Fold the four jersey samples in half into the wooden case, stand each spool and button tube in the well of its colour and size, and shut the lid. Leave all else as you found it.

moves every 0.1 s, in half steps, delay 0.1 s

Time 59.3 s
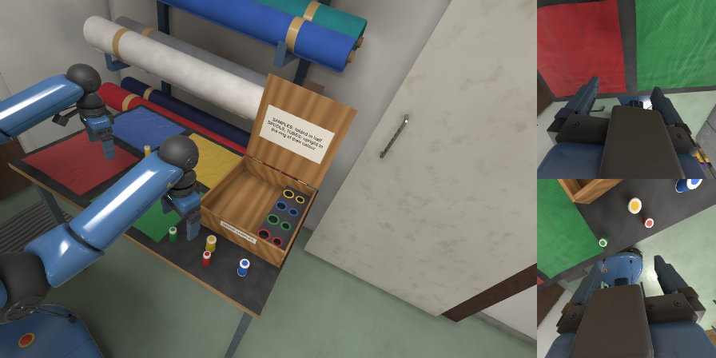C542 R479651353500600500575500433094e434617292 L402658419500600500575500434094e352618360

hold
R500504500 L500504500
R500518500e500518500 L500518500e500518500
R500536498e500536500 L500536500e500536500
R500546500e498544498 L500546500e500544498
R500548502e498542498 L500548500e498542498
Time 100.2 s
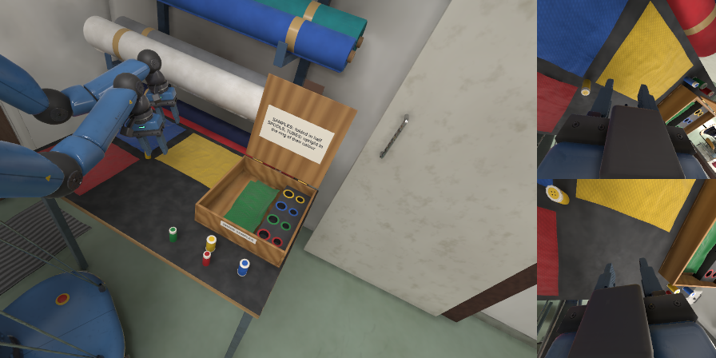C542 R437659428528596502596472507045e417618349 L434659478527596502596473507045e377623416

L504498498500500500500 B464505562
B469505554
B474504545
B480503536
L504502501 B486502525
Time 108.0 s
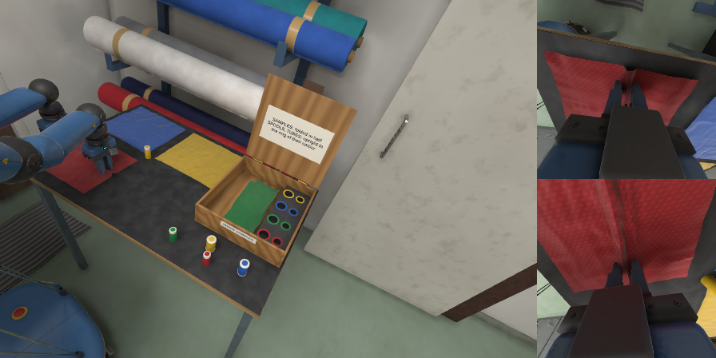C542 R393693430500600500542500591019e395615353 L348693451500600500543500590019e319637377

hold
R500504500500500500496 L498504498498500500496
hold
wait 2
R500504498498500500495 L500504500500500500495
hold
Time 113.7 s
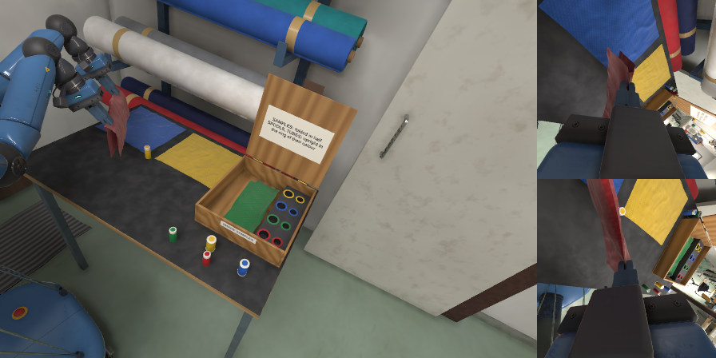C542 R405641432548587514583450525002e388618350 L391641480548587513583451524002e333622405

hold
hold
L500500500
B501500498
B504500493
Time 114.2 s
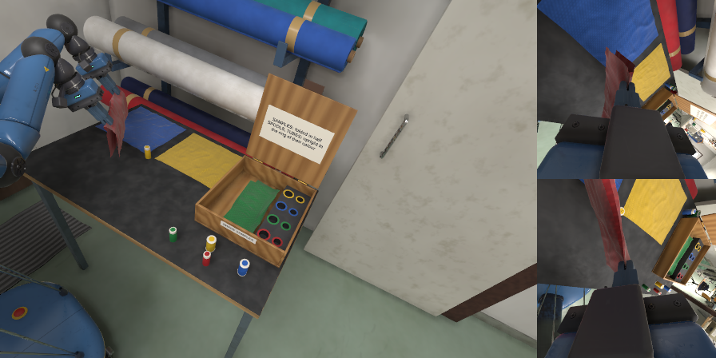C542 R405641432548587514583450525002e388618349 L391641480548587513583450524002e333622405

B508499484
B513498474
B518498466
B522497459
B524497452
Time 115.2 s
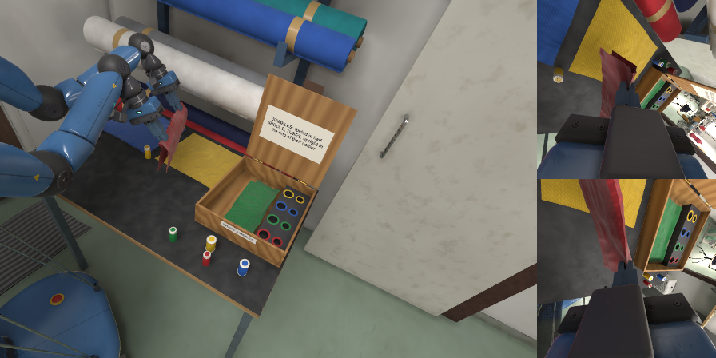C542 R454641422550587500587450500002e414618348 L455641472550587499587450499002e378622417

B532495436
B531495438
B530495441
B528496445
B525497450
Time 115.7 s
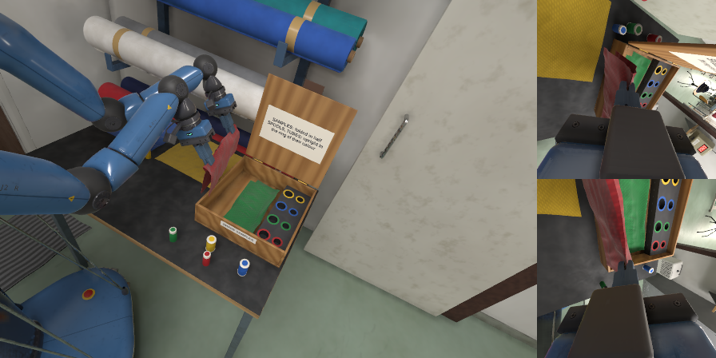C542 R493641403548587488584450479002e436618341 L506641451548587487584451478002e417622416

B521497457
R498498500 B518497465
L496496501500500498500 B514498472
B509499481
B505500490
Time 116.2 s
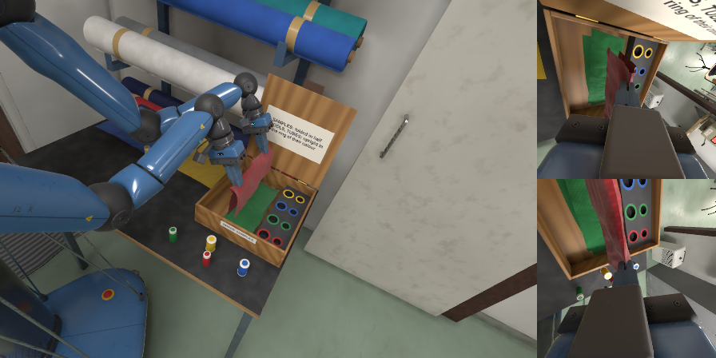C542 R515641386546587481580450466002e449618333 L535641431545587480580450465002e442622411

hold
hold
hold
hold
hold
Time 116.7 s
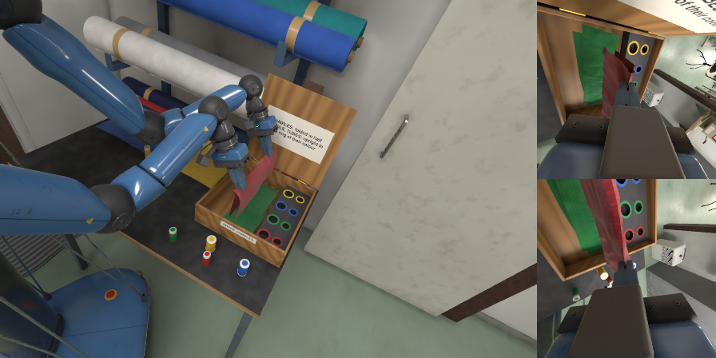C542 R516640384546587480579450465002e450618332 L537641429545587479579450464002e444622410

hold
hold
hold
hold
hold
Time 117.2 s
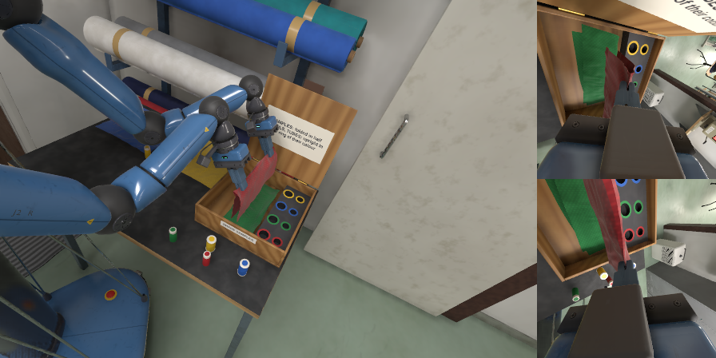C542 R517641384546587480579450465002e450618332 L537641429545587479579450464002e444622410

hold
hold
hold
hold
hold
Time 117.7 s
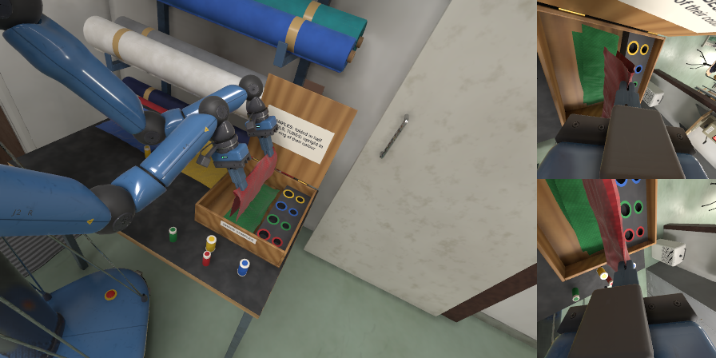C542 R517641384546587480579450465002e450618332 L537641429545587479579450464002e444622410

hold
R506502499 L506500499
R514504500500500502500 L514504500500500502500
R524506501502500504500 L526508499502502504500
R534510500502502504500 L536510499502502504500
R542516499503502506500 L544514498503500506500
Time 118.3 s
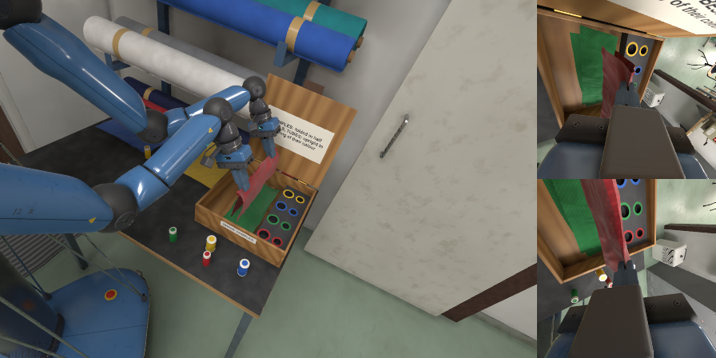C542 R520641384544587480580451464002e452616333 L540642429544587479579451463002e447620411

R546518500503502506500 L548516498503500506500
R542522499505500505500 L544522496505502505500
R536526497505500505500 L536528495505502505500
R526534495503500506500 L528532494503500506500
R517538494503500506500 L519536494503500506500
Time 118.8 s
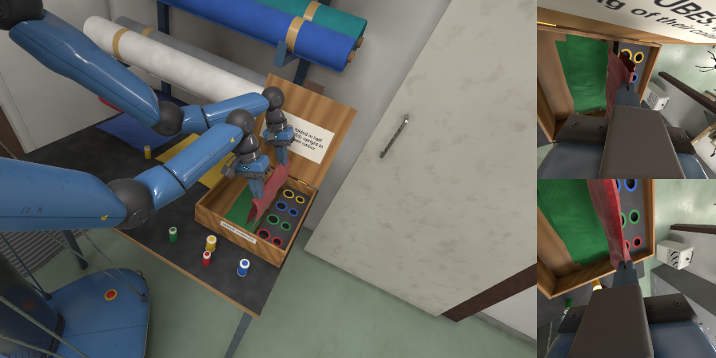C542 R531648383539590482582457462002e459612333 L552648428538590481582457461002e457611411

R511540495503500506500 L511540495502500504500
R506538497503500506500 L506538497502500504500
R498534502502500504500 L496534501502500504500
R491530505 L488530503
R481526508502500502500 L481528508502500502500
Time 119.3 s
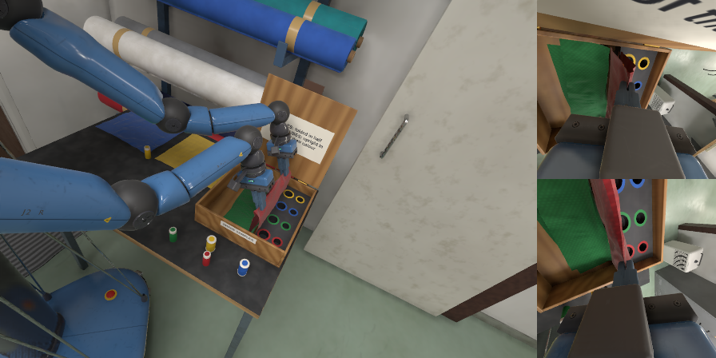C542 R534658383534592484584462461002e461611332 L555658427534592483584462460002e460608410

R475524509 L477522511
R473520511500500502500 L475518511500500502500
R471518512501500504500 L471518512501500504500
R471516512 L471516514
R471516512502500502500 L471518514500500502500
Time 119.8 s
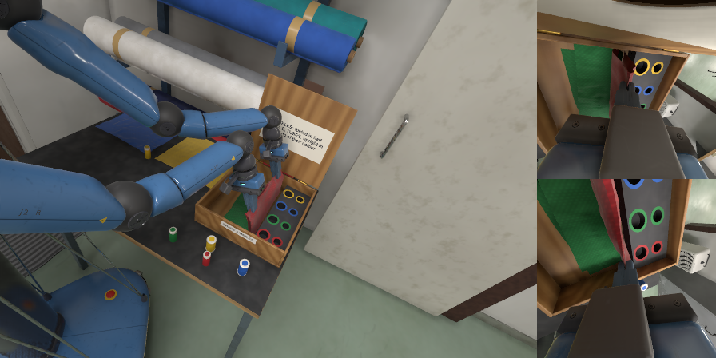C542 R528665385533593485585464461002e458613332 L549665430532593484584464460002e455613411

R471516514502500502500 L471516514500500502500
R471516514501500504500 L471516512502500504500
R471518512501500504500 L471518512502500504500
R471520512 L471520512
R473522511502500504500 L473522511501500504500
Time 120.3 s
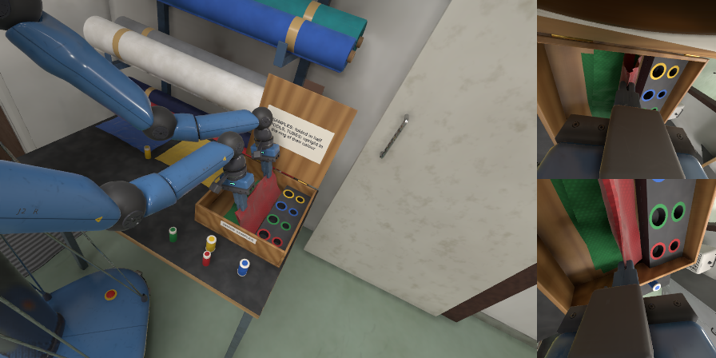C542 R520670389530594486585467460002e455615333 L541670434530594485585466460002e450617411

R475522511 L475522511502500504500
R477524511502500504500 L475524511502500504500
R477524509503500506500 L477524511503500506500
R479522509503500506500 L479524509503500506500
R481524508503500506500 L481524508503500506500
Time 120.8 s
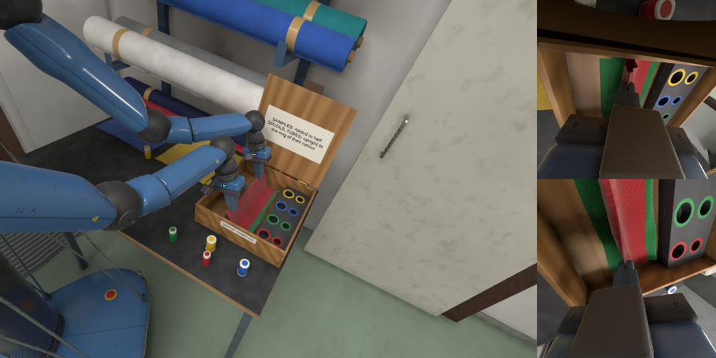C542 R513676392527596488587470460002e453616333 L534676437527595487586470459002e446620411

R483524508503500506500 L483524508503500506500
R483522508503500506500 L485522506503500506500
R485520506503500506500 L485522506503500506500
R487520506503500508500 L487520506503500506500
R489518505503500508500 L489516505503500506500
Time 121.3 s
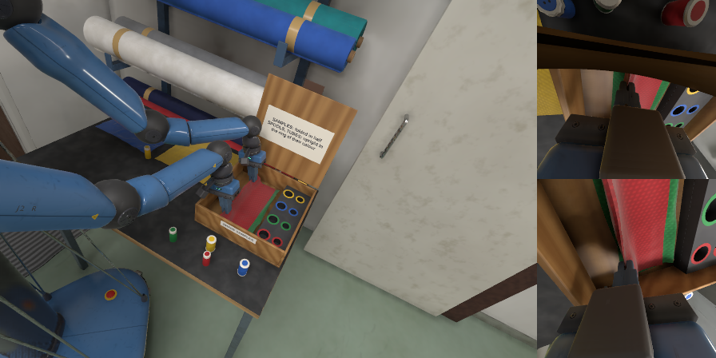C542 R508683394522597490588476459002e452615334 L530683439522597489588476459002e445621411

R492514503503500506500 L492514503503500506500
R494510501502500504500 L494510503503500506500
R496506501502500502500 L496506501
hold
hold
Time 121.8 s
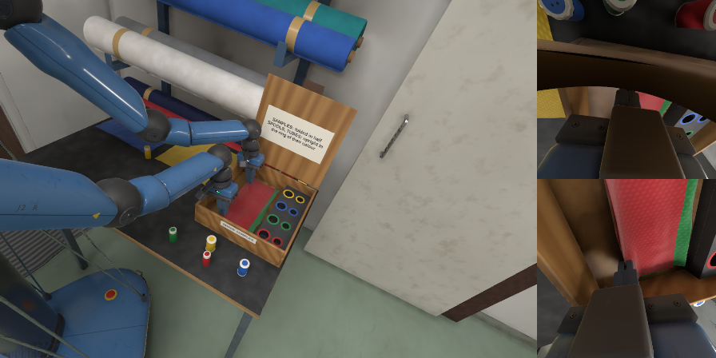C542 R506687395517598492589481459002e453615334 L528687440517598491589481458002e446620411

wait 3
R500500500500500500510 L498500500500500500510
R498500500500500502505 L498500500500500500505
R498498500500500502508 L498498500502500502508
R498498500
R498500500500500500513 L498498500500500500508
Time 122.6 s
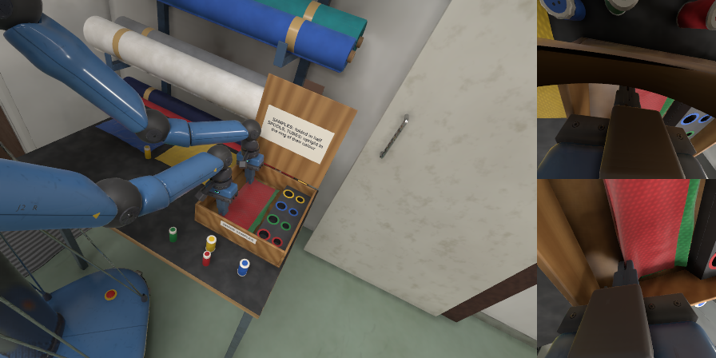C542 R506687395517598492589482459002e453615334 L527687440517598492589481458007e446621411

R498500500 L498498502500500500500
R498496502500500502504 L498498502500500502504
R496490502 L498492500
R496484501502500500505 L496484501500500500505
R496472499500500498500 L496472499
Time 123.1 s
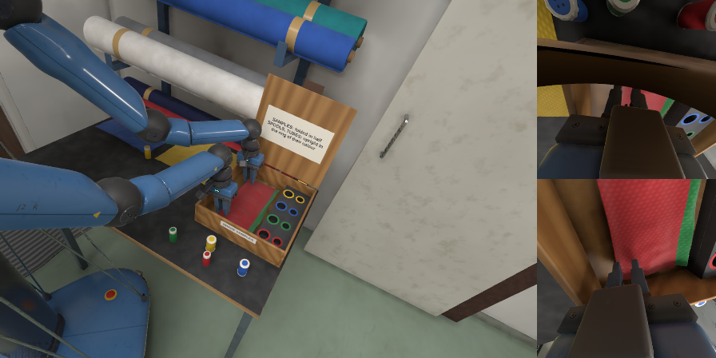C542 R506686396516598492589483459019e453614335 L527686441516598492589482458019e446620411

R496460497498500496508 L496460497499500496508
R497450492497500494500 L497448492497500492500
R498444486497500490508 L498442488495500491508
R499438480494500487500 L499438480495500489500
R499438474492500485505 L499438474492500487504
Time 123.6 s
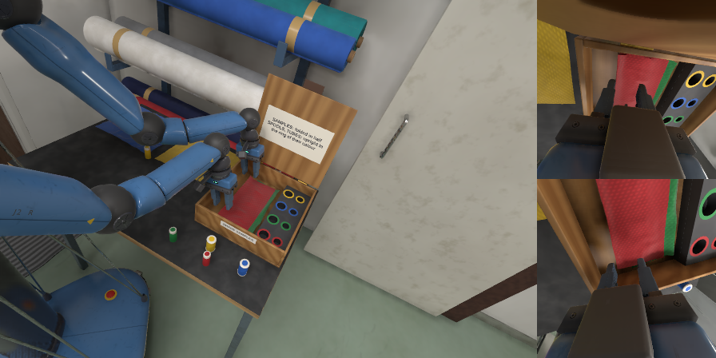C542 R505674394521597491588477459040e450618332 L526674439521597490588477458040e442623410

R498446470492500487500 L498446470492500485500
R498456472492500487500 L498456472494500487500
R499470478495500489500 L499470478495500491500
R500482486497500494500 L500482486495500495500
R501492494498500498500 L499492494
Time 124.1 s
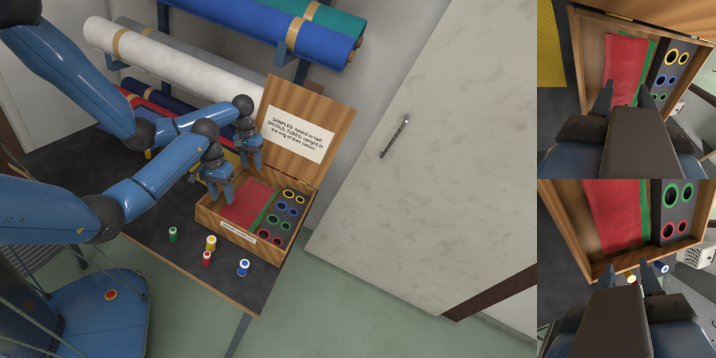C542 R504661387533593486585464461045e445622328 L526661432533593485584464460044e437627408

L500498498500502498500
R500500500
L500500500500500500500
hold
B501500506
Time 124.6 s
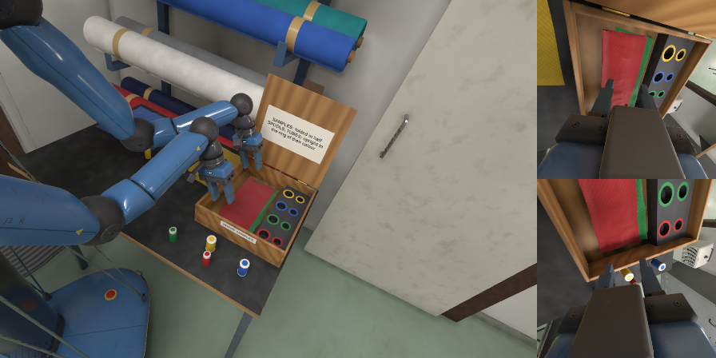C542 R505660386534593485584463461045e445622328 L526660431534593483584462460044e437627407

B503501518
B505502531
B507502541
B509503551
B510503560
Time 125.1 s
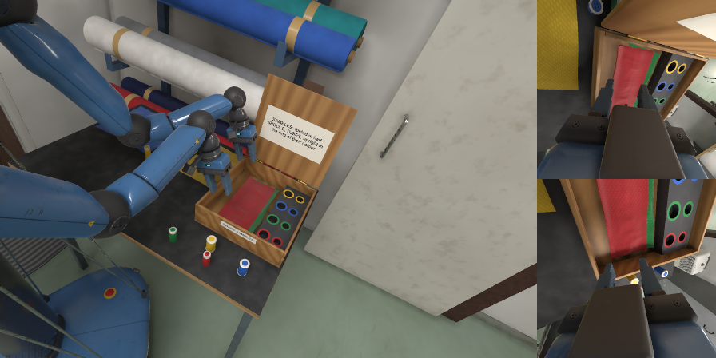C542 R501660397535593488587463468045e447622334 L518660444535593487587463468044e432627412

B511504567
B512504571
B512504574
B512504574
B512504573
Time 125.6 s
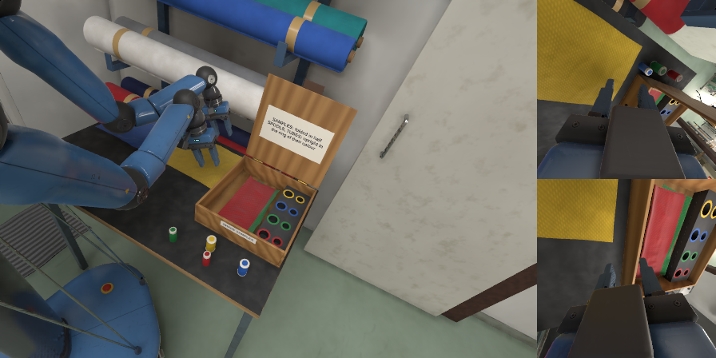C542 R485660428537593497593463492045e449622353 L490660478537593496592463491044e414627425

B512504569
B511504563
R500498498 B509503555
B507502546
B506502535
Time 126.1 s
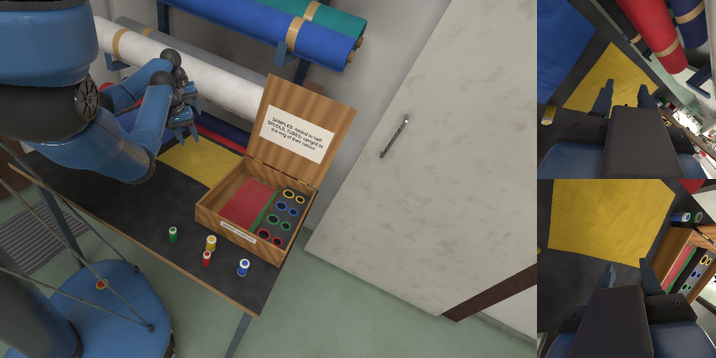C542 R462660454537593506591463516045e447622372 L455660503537593505591462515044e395627433

B504502524
B502501511
hold
hold
hold
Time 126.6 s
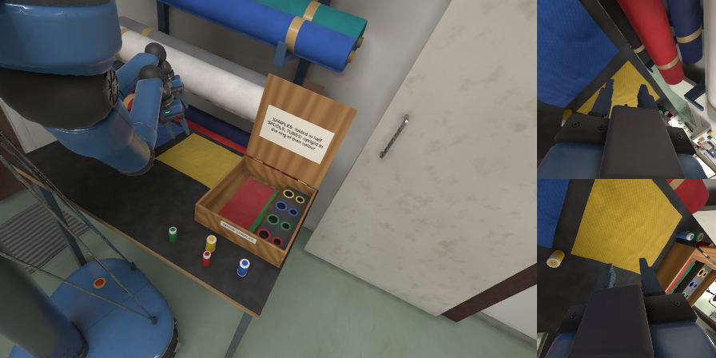C542 R454660461536593509590463523045e445622378 L442660509537593508590462522044e388627434

hold
hold
R506502499500496500500 L500502498500496500500
R514504498500492502500 L501504494500492502500
R526506497499486504500 L504506487499486504500
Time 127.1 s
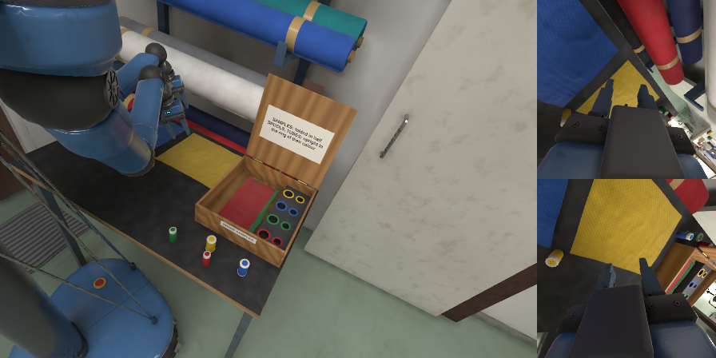C542 R455660460536593510590463524045e445623377 L443660509536593509590463523044e388627434

R538508495497480506500 L506508483497480506500
R548512494497476508500 L505512479497476508500
R554516495497472508500 L507514475497472508500
R556516499495468509500 L509514473495468509500
R554516499495468509500 L508514471495468509500
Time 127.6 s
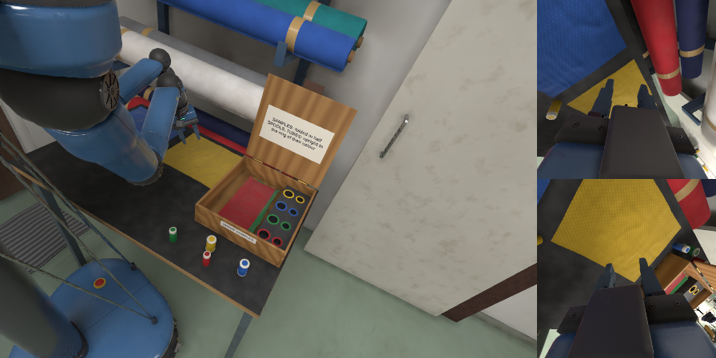C542 R466663459527595514585469543045e452626374 L444663504528595513586469541044e389629429

R555514501495470509500 L508516469495470509500
R553514501493470509500 L510516468493470509500
R551514504493468507500 L512514468493470509500
R551516504495468507500 L514516466493470507500
R551516504493470507500 L514516464493468507500
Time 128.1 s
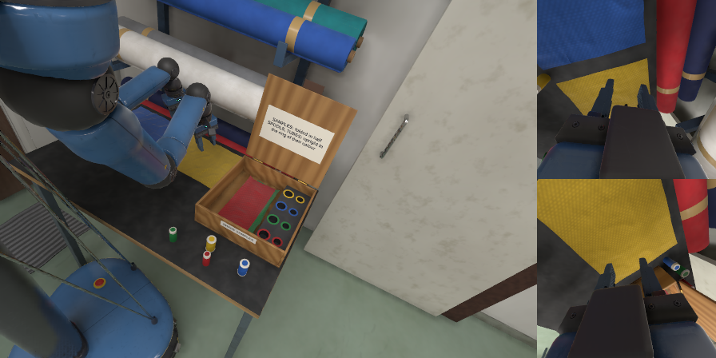C542 R481667460515598514570479568045e460625374 L447667495516598515571479567044e392631424

R547516506493470505500 L514516464491468507500
R543518507493472505500 L514518466491472505500
R537522505493474505500 L512522470491476505500
R527528507493480505500 L509530475491482505500
R517534506491486505500 L508536483493486505500
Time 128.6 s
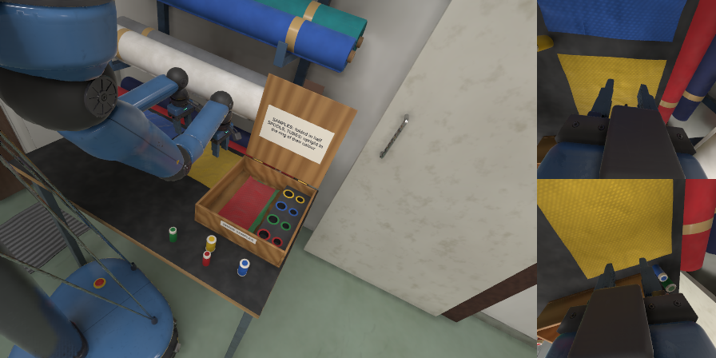C542 R494673461505599510549489586045e468621378 L450673486506599509551489586044e395631422

R508542503490492503500 L503542490492490503500
R502546502492496503500 L499544496490496503500
R500540502494498503500 L498542498492498503500
R500532502494498503500 L498534498494498503500
R500524500 L500524498
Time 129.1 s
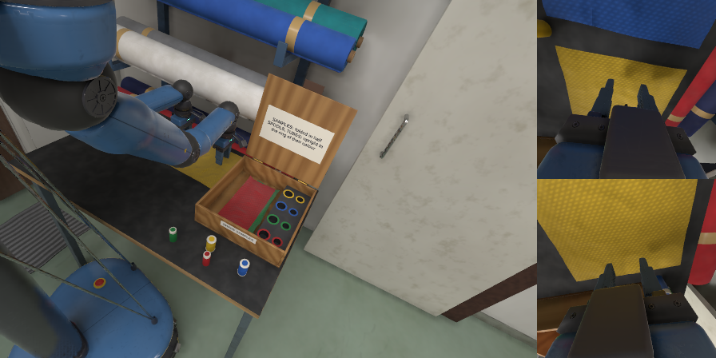C542 R496684462501600502543498590045e472614385 L451684483501600502544498590044e397630423

R500514500498500500500 L500514498498500500500
R500506500
hold
hold
L500500500
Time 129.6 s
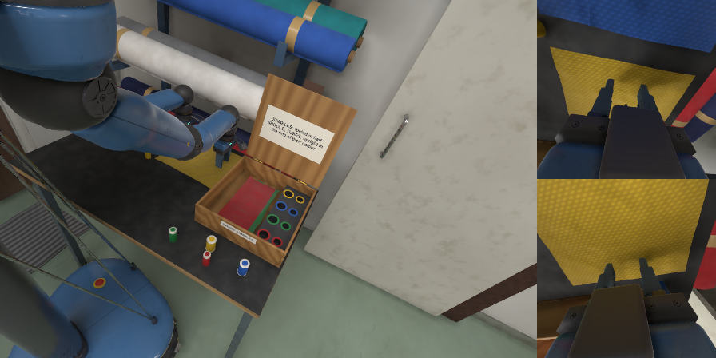C542 R496688462500600500542500591045e473611388 L451688483500600500543500590044e397629424

hold
R500502498 L500502500
R500504498 L500504500
R500508498 L502506500
R501510496 L502510500500498500500
R501512496 L502514500
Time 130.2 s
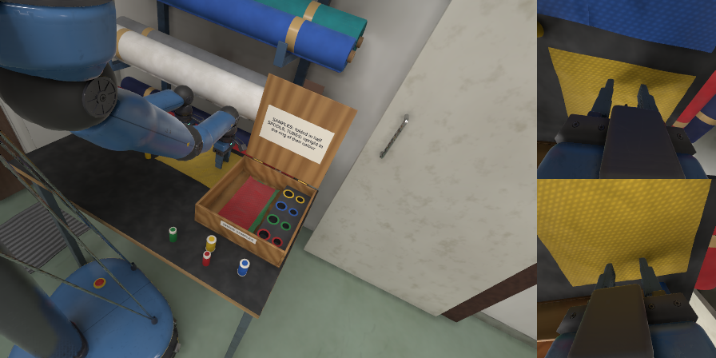C542 R496689462500600500542500591045e473611388 L451689483500600500543500590044e397629424

R501514496 L500514500
R499512496 L500512500
R500510498 L500512500
R500508500 L500508500
R500504500 L500504500
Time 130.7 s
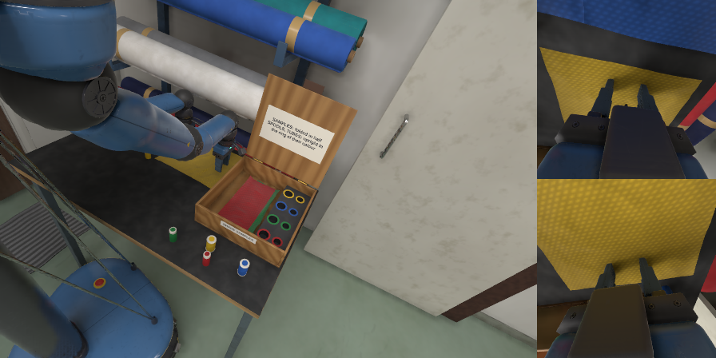C542 R496693461500600500542500591045e473611388 L451693483500600500543500590044e398629424

R500504498 L500504500
hold
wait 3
R500504500500500500495 L500504500500500500496
hold
hold
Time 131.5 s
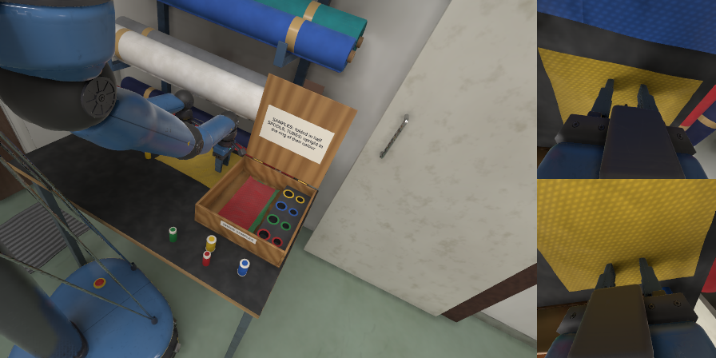C542 R496693461500600500542500591045e473611388 L452693483500600500543500590044e398629424

hold
hold
hold
hold
hold
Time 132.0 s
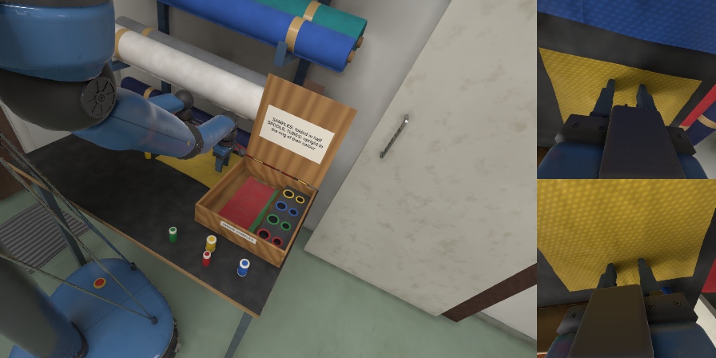C542 R496693461500600500542500591041e473611388 L452693483500600500543500590041e398629424

R500504500500500500496 L500504500500500500495
hold
hold
hold
hold
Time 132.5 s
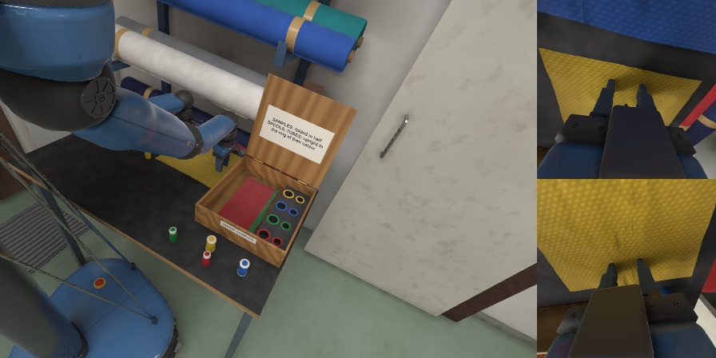C542 R496693461500600500542500591037e473611388 L452693483500600500543500590041e398629424

hold
R500504500500500500495 L500504500500500500495
hold
R500504500500500500495
hold
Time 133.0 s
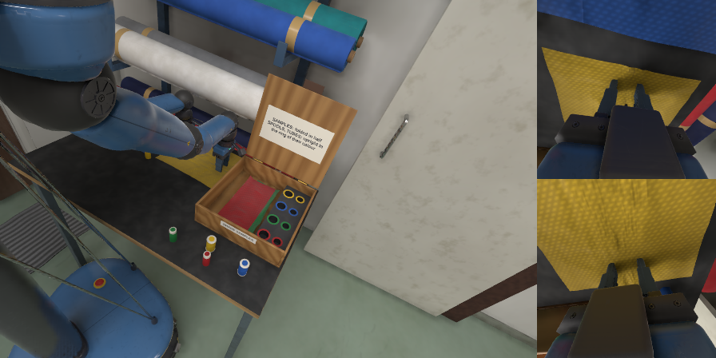C542 R496693461500600500542500591035e473611388 L452693483500600500543500590032e398629424

hold
hold
R500504500500500500495 L500504500500500500496
hold
hold
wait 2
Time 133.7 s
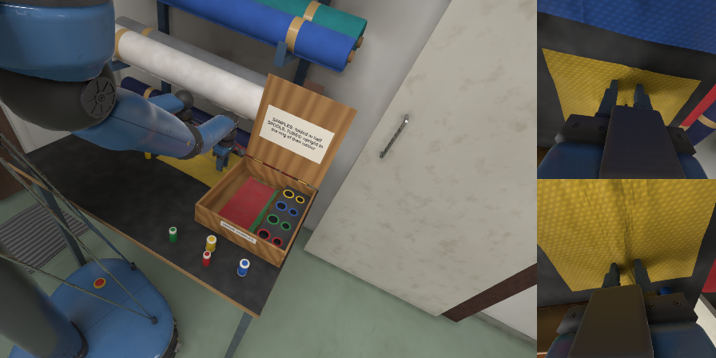C542 R496693461500600500542500591028e473611388 L452693483500600500543500590029e398629424

hold
R500504500500500500495 L500504500500500500495
hold
hold
hold
R500504500500500500495 L500504502498500500495
